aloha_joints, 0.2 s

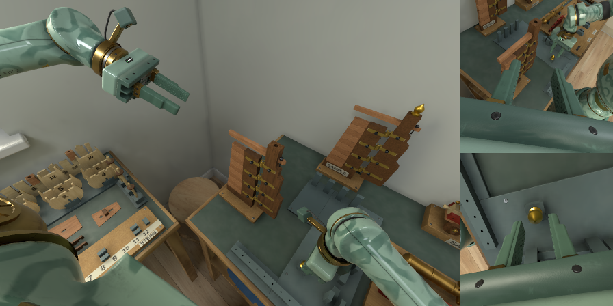R joints 38 23 -59 112 86 -127 -144, 361 -69 58, 2 9 -100, 97 -24 0, 32. L joints 42 98 -31 115 -48 70 -87, 390 303 399, 24 -84 -49, -96 -27 0, 41. Torso joints 358. Base. Camera 130 39 608, 62 34 -71, 48 -88 0
[0.738, 1.707, -0.540, 2.011, -0.838, 1.230, -1.512, 0.37, 0.659, 0.397, -1.035, 1.960, 1.504, -2.212, -2.514, 0.29, 0.358, 0.000, 0.000, 0.000]

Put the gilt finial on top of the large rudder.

[0.738, 1.706, -0.539, 2.011, -0.838, 1.230, -1.512, 0.37, 0.624, 0.387, -1.033, 1.918, 1.426, -2.151, -2.585, 0.29, 0.358, 0.000, 0.000, 0.000]
